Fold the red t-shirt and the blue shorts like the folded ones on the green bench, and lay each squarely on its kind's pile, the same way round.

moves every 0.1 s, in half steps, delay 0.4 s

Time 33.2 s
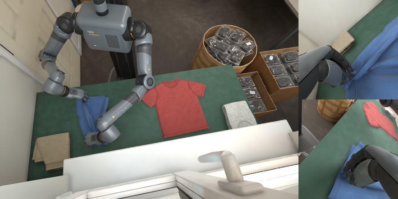C568 R391733349486599499599514507000t517552619i525562623m506560624r486559621e331713415 L421735283483598497598517514000t515451622i525438624m506437624r486441621e496701361

R476500502499500508500 L492498499
R484500500499500506500 L494500499
hold
R498500502
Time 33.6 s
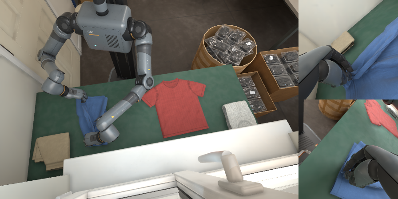C568 R387733349482598499598518507000t517552619i525562623m506560624r486559621e330711416 L419735283483598497597517515000t515451622i525438624m506438624r486441621e495701361

hold
L502498498
hold
hold
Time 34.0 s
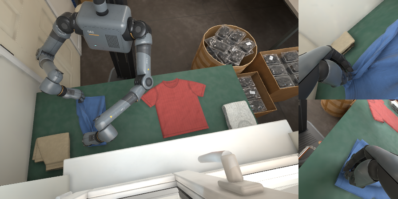C568 R384733349479598499597521507000t517552619i525562623m506560624r486559621e329711416 L418735283483598497597517515000t515451621i525438624m506438624r486441621e495701361

R498500502t503510494i499490497m500496498r500503500 L500500498t504484491i499511496m500506498r500497500
R496500502500500502500t500488502i500502500m500505500r499509500 L498498498t502508500i500499500m500497500r499490500
R494500501t500471504i501509501m500512501r499509500 L496498498t501526502i501491501m500491501
R494500499500500502500t500468504i501511501m500512501r499511500e488484499 L492498497t501529502i501489501m500489501r499490500
R492498499500500504500e482476498 L490498499i501490501r499494500
R492498499t500491500m500503500e486478499 L492498499t500509500i500496500m500497500
R494498499500500504500t500499500i500501500 L492498499r500498500
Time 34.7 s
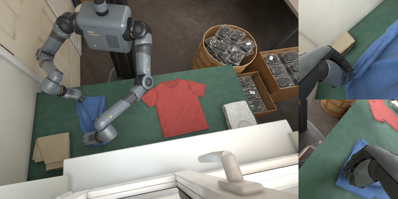C568 R384734349478598499597522507000t517547620i525563623m506563623r486564621e329710416 L417735283483598497597517515001t517454621i525438624m506437624r486436621e494701361

R494498499 L490498499i500501500
R494500501500498502500 L490500499
R494500501500498504500 L492500499
R496498500 L494498499
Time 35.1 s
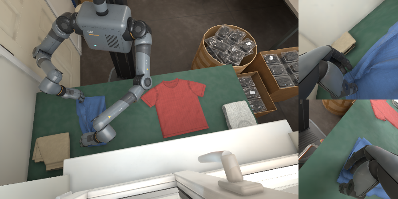C568 R382733349476597498597524507037t517520623i526573624m506573624r485573621e326706416 L416734283483598497597517515036t517479623i526427625m506427625r485428621e493700360

R496498500
hold
hold
hold
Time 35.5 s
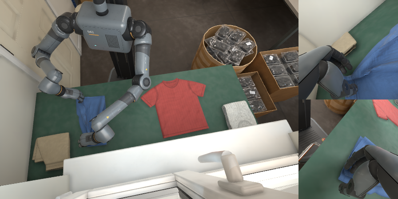C568 R381733349473596498596527508036t517521623i526573624m506573624r485573621e325705416 L414734282483598497597517515036t517479623i526428625m506427625r485427621e491699360

R505490492501504494500t500494500i501506500m500506500r499506500 L500488504t500505501i501494500m500495500r499494500
R508478485501506486500t500488500i501512500m500512500r499512500 L501476506500502498500t500507501i501492500m500493500r499493500
R510470479500506480500r499511500 L503466510502502496500t500506500
R511468473500508478500 L505462515503500494500
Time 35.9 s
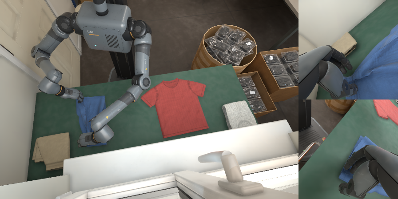C568 R380733349473596498596527508036t517521623i526573624m506573624r485573621e325705416 L413734282483598497597517515036t517479623i526428625m506427625r485427621e491699360

R511472469502508482500 L510464519501496494500r500499500
R511476467501506490500 L516470524500494496500
R512476465499506494500 L523474526502492498500
R512476463498506496500 L529474531502492498500
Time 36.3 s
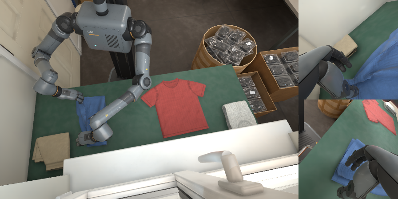C568 R383727344486599499599514503058t517510623i527584624m506584624r484584621e327706414 L414728284485599498598515514049t517486624i527420625m506420625r485421621e493698359

R510478463498506496500 L535474534500492498500
R508480461500506496500 L543476536500492498500
R508482459501504494500 L548482541502492498500e558512522
R508484457499504494500 L554484544502492496500e560512524
